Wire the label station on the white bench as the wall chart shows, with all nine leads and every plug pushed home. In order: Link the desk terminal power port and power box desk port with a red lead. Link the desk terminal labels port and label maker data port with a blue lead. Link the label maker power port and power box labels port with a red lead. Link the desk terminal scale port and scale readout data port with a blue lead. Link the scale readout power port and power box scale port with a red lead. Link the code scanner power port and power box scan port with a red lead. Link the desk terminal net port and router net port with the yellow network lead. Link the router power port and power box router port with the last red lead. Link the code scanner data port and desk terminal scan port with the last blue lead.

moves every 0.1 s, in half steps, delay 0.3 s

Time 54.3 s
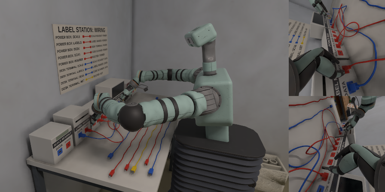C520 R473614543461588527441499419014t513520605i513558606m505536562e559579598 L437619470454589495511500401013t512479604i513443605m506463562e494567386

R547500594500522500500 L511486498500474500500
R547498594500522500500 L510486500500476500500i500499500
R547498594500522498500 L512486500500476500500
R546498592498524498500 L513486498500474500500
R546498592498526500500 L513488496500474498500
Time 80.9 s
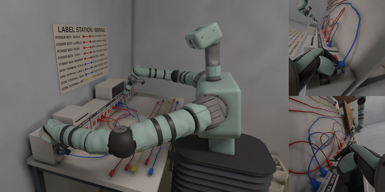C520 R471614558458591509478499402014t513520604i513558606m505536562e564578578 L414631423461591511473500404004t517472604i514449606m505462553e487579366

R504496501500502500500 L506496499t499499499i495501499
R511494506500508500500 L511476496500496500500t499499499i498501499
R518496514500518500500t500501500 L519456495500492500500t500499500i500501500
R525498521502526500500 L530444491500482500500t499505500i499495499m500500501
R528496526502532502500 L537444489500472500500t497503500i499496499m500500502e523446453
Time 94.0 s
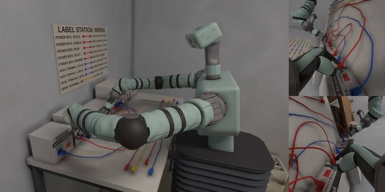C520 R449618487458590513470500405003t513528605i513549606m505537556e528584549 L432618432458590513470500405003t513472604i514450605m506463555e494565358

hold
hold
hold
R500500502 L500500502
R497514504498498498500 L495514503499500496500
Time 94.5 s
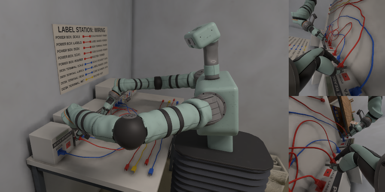C520 R448618488459590513470500405003t513528605i513549606m505537556e528584550 L431618433458590513470500404003t513472604i514450605m506463555e494565358

R493532505499498496500 L491530504498500491500
R487546506497496493500 L486544508496500489500
R482552507497496493500 L482550511496498489500
R478536508499498496500t500506498i501493497 L478534510495498493500t501495499m500500501
R480514508t500507498i502492497 L480514508t501494498i500505498
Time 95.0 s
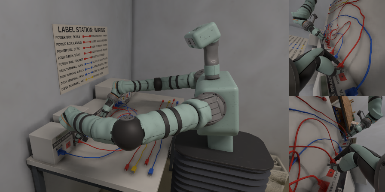C520 R446625488462592511472500404003t513528605i513549606m505537556e528587547 L429625433464593512470501405003t513472604i514450605m506463555e491569363

R491500506t500508497i502491497m500500499 L489500506500500500500t501493498i500506498m500500499
R500496502500500500500t500508498i501493498m500500498 Lt501494498
Rt500505499i500495499m500500499 Lt500497499i500504499m500500499
Lm500500501
Rm500500501
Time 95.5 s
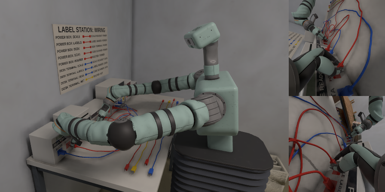C520 R441631490464593510473500404003t513528604i514549606m506537555e526589542 L424631435468594510471500404002t513471604i513449605m506463555e488573369

R502498502500502502500
R502498502501504504500 L502498500500502500500
R502496500501504504500 L502498500500504500500
R502496500502504502500 L502498502498504502500
R502498500502504502500 L500498502498504502500
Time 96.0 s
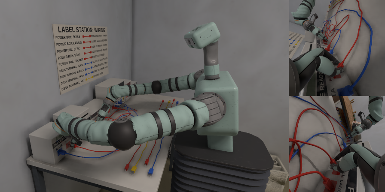C520 R441631490463592511471500404003t513527605i513549606m506537555e526590542 L424631435468594510470500405003t513472604i513449605m506463556e488574369

R502498500501504504500 L498498502500504500500
R500498502500504502500 L498496502
R497496504500504502500 L497496504
R493496505 L495496503
R493496505 L495496503
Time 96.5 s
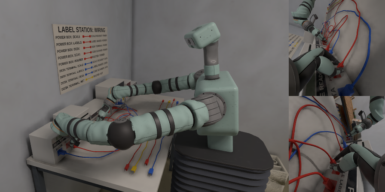C520 R441632490461591513468500405003t513527605i513549606m506537555e527590542 L423631435468594511467500406003t513472604i513449605m506463556e487575371

hold
Rt501507498i501494498m500500501 Lt499495499i501506499
Rt501508497i501493497m500499500 Lt499494498i501507498
Rt500509497i501492497m500500499 Lt499493498i501508498m500500499
Rt500512496i502488495 L500496502t500489496i502511496
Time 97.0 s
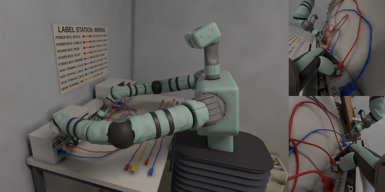C520 R439631490461591514467500406003t513527605i513549606m506537555e526590541 L422631435468594511467500406003t513471604i513449605m506463556e487575373

R499498504500498500500t501522491i504478490 L498496502500502500500t501479491i504520490
R497498506500496502500t504532484i507469482 L496496501498502498500t503469484i506530483
R497498506500496502500t504532483m500500499 L495496503499504496500t503469484i506529483m500499499
R497498507502496502500i506469481 L495496503499504496500i506529483
R497498507502496502500t503531483m500500499 L493496503498504498500m500499498e493514525
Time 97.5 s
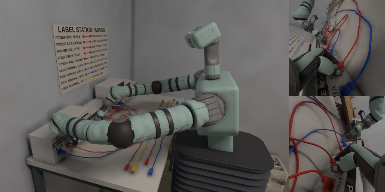C520 R439631490460591513469500405001t514529604i514548605m506537555e526590541 L421631435469594511466500406001t514470604i513451605m506463555e486575374

R494500509500496502500 L493498503498504498500e495518526
R492500509500496500500 L491498502e493514525
R490500510500496500500 L489498504498502500500e493512527
R486500510 L485500505
R484502511 L483502505500500500500
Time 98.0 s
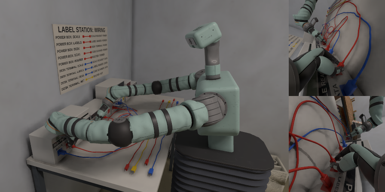C520 R438631491459590511473500404000t515530604i514548605m506537554e526590540 L420631435472595511462500407001t515470604i514451605m506462553e485578379

L487500504
hold
Rt500530484m500501499
hold
Rt499523489i504474487 Lt501477489i504524488
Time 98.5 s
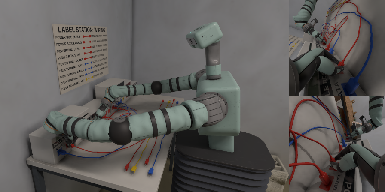C520 R437631491458590511474499403000t517530604i514549605m506538553e525590538 L419631436473596511461500408000t516469604i514450605m506462553e484579383

R499500506t499508497i501491497m500499500 L498500502t500492497i501509497
R504500503t500499500i500501500m500499501 L504500499t500501500i500499500
R504500501t500499500i500501500 L504500499t499501500i500499500
R504494501t500498500i500501500 L504496499t500502500i500499500
R513474498t500498500i500501500 L513474496500498500500t500502500i500499500
R525450495500502500500t500495500i500505499m500500501 L523450494500494502500t500504500i500497500
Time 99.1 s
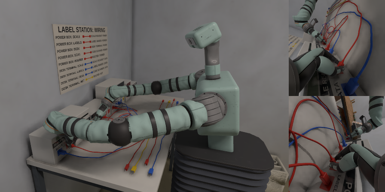C520 R437632491458590511474499404004t516528604i514551606m506537553e525590539 L419632436473596511461500408003t516470604i514448605m506462553e485579380

R544432492500508500500t498495500i499505499m500499505 L539432487500486502500
R558426497500514500500i499504500m500499506 L553426479500476502500t499504500m500501503
R567440525500522500500t497498501i499501500m500499506 L551440469500470502500t498503500m500500505
R570464558500530500500m500500504 L540462459500466502500t497502501i499500500m500500505
R567484578500534500500 L527480452500464502500t498502501i499500500m499500505
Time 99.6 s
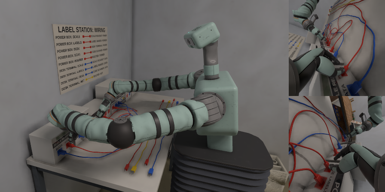C520 R445619490459590514468500405011t515523604i513556605m506536558e528584549 L426619433470595507472498404009t516475604i514445605m506462553e490571366

R561494587500534498500 L520492447500464502500m499501504
R558498590498534498500m500500501 L517498444498464502500
R558500592500534498500 L517498442498464502500t499500500m500501503
R558500590500534498500 L517498444499464504500m500500502
R558500590500534498500 L517498444499464504500
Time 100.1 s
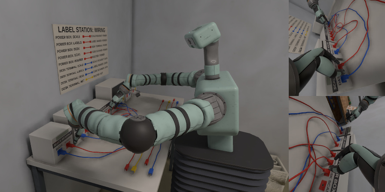C520 R462614510464590525441499419012t513522605i513556605m506536562e543581569 L433614419467594495506497400011t514478605i513444605m505463560e501561350

R555500588500536498500 L514498446498464502500
R551500585500538498500 L513498452498464502500
R546500578500538500500 L512500456497464504500
R546500572500538500500 L512500457497464504500
R544500569500540498500 L512498457498464502500
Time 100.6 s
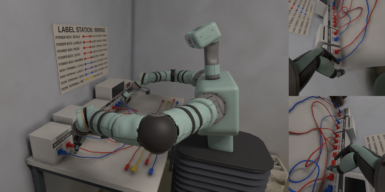C520 R477615534475590535418500443012t513522605i513556605m506536562e562576581 L437615403468593483540497408011t513478605i513444605m505463562e511555341

R542498567502538498500 L512498459498464502500
R541498565502538500500 L512498459497464504500
R541498565500538500500 L510498459497464504500
R540498567500538498500 L510498459499464504500
R541498565500538498500 L512498459499464504500
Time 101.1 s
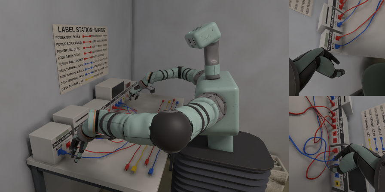C520 R488615552487590542404499472012t513522605i513556605m506536562e573572586 L440615392473592472566496425011t513478605i513444605m505463562e516552338

R541500565502538500500 L510498459497462504500
R539500562502536500500 L509500463497464504500
R534506555500536498500 L508508471497466504500
R528514544500532498500 L506516479498468502500
R516526525502522500500 L504526491498478502500
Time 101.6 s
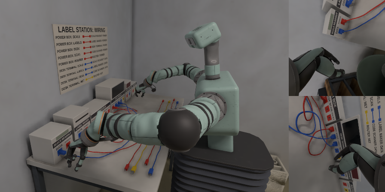C520 R500615572504590543401499511012t513522605i513556605m506536562e585566588 L443616380482591462589499454011t513478605i513444605m505463562e521550336

R506532509502510500500 L502530498500488502500
R502520500 L502520498
hold
R502498498500500500500
hold
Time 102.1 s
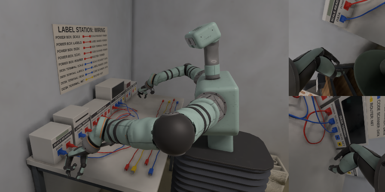C520 R503622578512590542404500528012t513522605i513556605m506536562e586568588 L443622377487590459596500471011t513478605i513444605m505463562e518553337

hold
hold
hold
R500498498 L500496500
hold
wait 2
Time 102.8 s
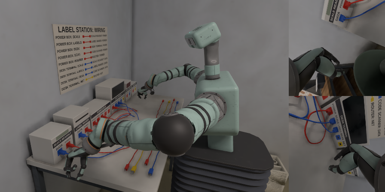C520 R503622578512590542404500528012t513522605i513556605m506536562e585568588 L443622377487590459596500471011t513478605i513444605m505463562e518553337

B499497500
B494489500
B486479500
B479468500
B474459501
B470452501
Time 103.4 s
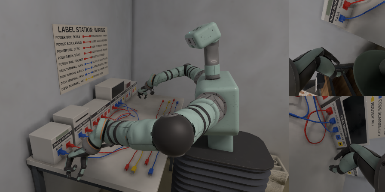C520 R505622579513590542404500528012t513522605i513556605m506536562e590568592 L445623379488590459596500471011t513478605i513444605m505463562e522553341

R502498502 B468449500
B468449500
B470451501
B473456501
B477464500
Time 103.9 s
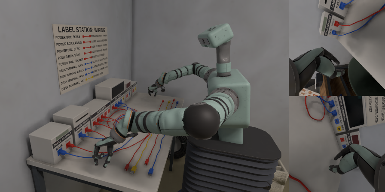C520 R528622599512590542404500528012t513522605i513556605m506536562e612568611 L468622398487590458596500471011t513478605i513444605m505463562e545553360

B483473500
B490484500
hold
hold
hold
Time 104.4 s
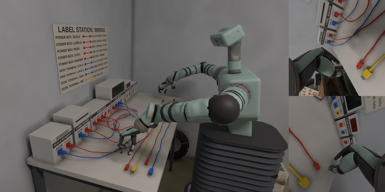C520 R546622614512590542404500528012t513522605i513556605m506536562e627569625 L487621413487590458596500471011t513478605i513444605m505463562e561554374

hold
hold
hold
hold
hold
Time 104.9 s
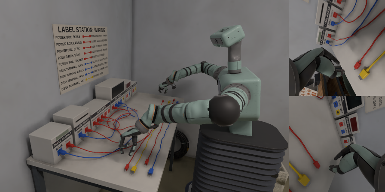C520 R546622614512590542404500528012t513522605i513556605m506536562e628568625 L486622413488590459596500471011t513478605i513444605m505463562e561553374

hold
hold
R504514501 L504512503
R506532503 L503532505
R505548505 L501550504
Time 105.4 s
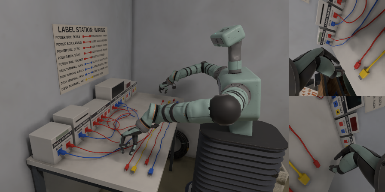C520 R546622614512590542404500528012t513522605i513556605m506536562e628569625 L486622413488590459596500471011t513478605i513444605m505463562e561553374

R505558507 L501558504
R503554505500502500500 L501554504
R504544501 L502544502
R504532499 L504532501
R502520498 L504520499
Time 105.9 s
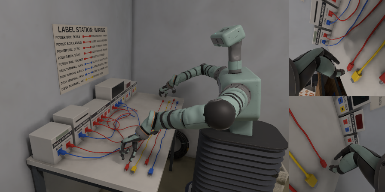C520 R547634615512590542404500528012t513522605i513556605m506536562e627576624 L486634414488590458596500471011t513478605i513444605m505463562e557561375

R502508500
L502500500
hold
Rt500504500i500498500 Lt500496500i500502500
Rt500506500i500495500 Lt500494500i500505500
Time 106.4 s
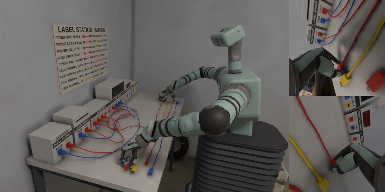C520 R547641615513590542404500529012t513522605i513556605m506536562e627579624 L487641414487590458596500471011t512478605i513444605m505463562e556564376

Rt500506500
Rt500506500i500495500 Lt501494500i501506500
Rt500506500i500495500 Lt501494500i501506500
Rt500502499i500499499 Lt501494500i501506500
Rt501505498i501495498 Lt501496498i501505498
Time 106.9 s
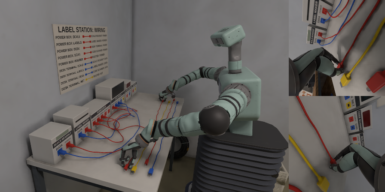C520 R547641615513590542404500528004t513528605i513552606m506536562e627579624 L486641414487590458596500471004t512472605i513447606m505463562e556564376

Rt501509497i502491497m500500498 Lt501493497i502509497m500500498
Rt501510497m500500497 Lt501489495i502513495m500500497
Rt500506498i500494498 Li502512496
Rt500505499i500496499m500500497 Li502513496m500500497
Rm500500497 Lt501489497i502512496
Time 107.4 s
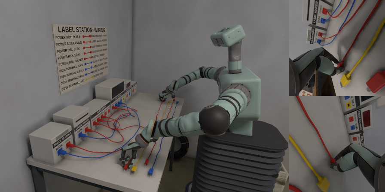C520 R547641615513590542404500528002t513529605i514550605m506536561e627579624 L486641414487590458596500471001t513470604i513449606m505463561e556564376

Lm500500497
Rm500501498
hold
R502494498 L502496500m500500498
R500474498500496500500 L503476505500502500500
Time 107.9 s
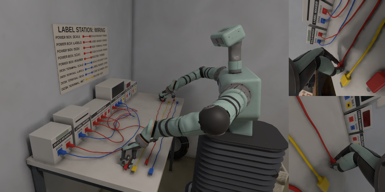C520 R547641615513590542404500528002t513529605i513551605m506537557e627579624 L486641414487590458596500471001t513470604i513449606m505463557e556564376

R496452497500490500500 L502448513500506500500t501491497i502511496m500500498
R495436495500480502500 L501426527500512500500t500494498i501507498m500500498
R492428490500472502500 L502416541500518500500t500495498i501506498m500500499
R488430490500468500500t501505498i501494498 L503418560500524500500t501494498
R484438489498466500500t501504498i501495498 L502432574500532500500t501492498i501507498m500500501
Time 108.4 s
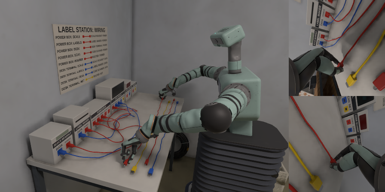C520 R546632614509590543402500520003t513529605i513551605m506537556e629573625 L486631418485590459594500466002t512471605i513450606m505463554e557559375

R480452486498464500500 L501456582500536500500t501493498i501506498
R476462485500464500500t501506498i501495498 L500474586500538500500t501494498
R473474483500464500500t501507498i501494498m500500499 L502486586500538500500m500500501e464510528
R471484480500464500500t500506499i500495499 L502490586502538500500t501494499
R469490480500464502500t500505499i500496499 L502492586502538500500t501493498i501507498
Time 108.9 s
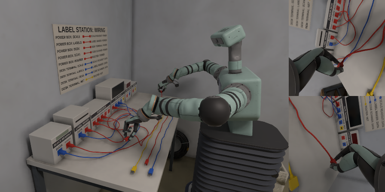C520 R540618611495590543401500488003t513529604i513551605m506537556e632564625 L486617438474590465580500440002t512471604i513449606m505463555e553557378

R470494478500464502500t500506499i500495499 L503494584502538500500t501492498i501508498
R470494478500466500500t501507498i501493498 L502496578502538500500t501493498i501507498m500500499
R471494480500466500500t501508498i501492498m500500499 L502496574502538500500t501492498i501508498
R473498481500464500500t501509497i501491497m500500498 L504498568500538500500t501491497i501509497
R475498483500464500500t501510497i502490497 L502500564500538500500t502490497i502510497m500499498
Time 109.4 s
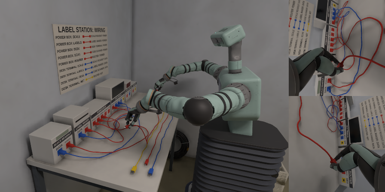C520 R531615605481590539411500455002t513529605i513551605m506537555e628566625 L485615462463590477553500415002t512471605i513449606m505463555e544561386

R475500483500464500500t501511496 L503502562502538500500t502489496i502511496
R475502483500464500500 L503502562502538500500t502488496i502512496
R477504483500464502500 L501502559502538500500
R476504485500464502500 L501504559502538500500
R476504485500466500500 L501504559502536500500
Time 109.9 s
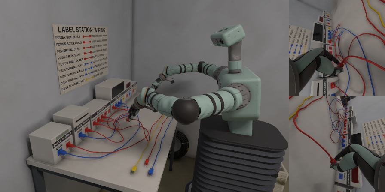C520 R522616600469590530431501428002t513530604i514551605m506537553e621569624 L485616480457590491520500402002t512470604i514450606m505462553e537565395

R477502483500466500500e459520488 L501502559500536500500
R479502484500466500500 L501502557500538500500
R478502486500468502500 L503502551502534500500
R484500489500476502500t502509497i501489496 L501500539502526502500
R491500492502484500500 L501498527500518502500
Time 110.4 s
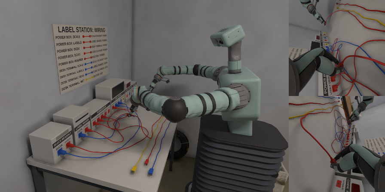C520 R515618596461590518458500409002t513530604i514551605m506537553e612575621 L485618498458590507484500401002t512470604i514450606m505462553e530570407

R497496493t502508498i501491497 L504498513
R501496496t501505499i501495499 L504496503502502500500t503490497i501510497
Rt500504499i500496499m500500501 Lt502494498i500507498
Rm500500502 Lt502495499i500506498m500501501
Lm500501502
